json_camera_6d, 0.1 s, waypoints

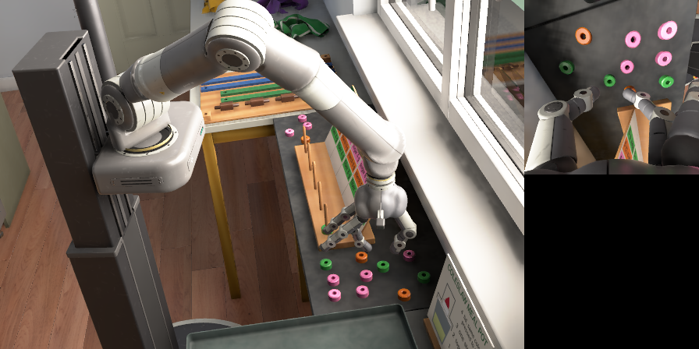R 271 161 1501, 11 82 57, -97 -3 23, 40, tips 0 -33 176, 30 125 157, 0 31 178, -30 125 157. Camera 1083, -11 -82 -56
{"arm": {"position": [0.271, 0.161, 1.501], "rotation": [-0.205, 0.576, -0.791, -0.973, -0.033, 0.228], "gripper": 0.040, "thumb": [0.000, -0.033, 0.176], "index": [0.030, 0.125, 0.157], "middle": [0.000, 0.031, 0.178], "ring": [-0.030, 0.125, 0.157]}}

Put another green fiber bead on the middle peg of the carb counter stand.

{"arm": {"position": [0.276, 0.178, 1.510], "rotation": [-0.179, 0.577, -0.797, -0.977, -0.011, 0.212], "gripper": 0.040, "thumb": [0.000, -0.033, 0.176], "index": [0.030, 0.125, 0.157], "middle": [0.000, 0.030, 0.178], "ring": [-0.030, 0.124, 0.157]}}
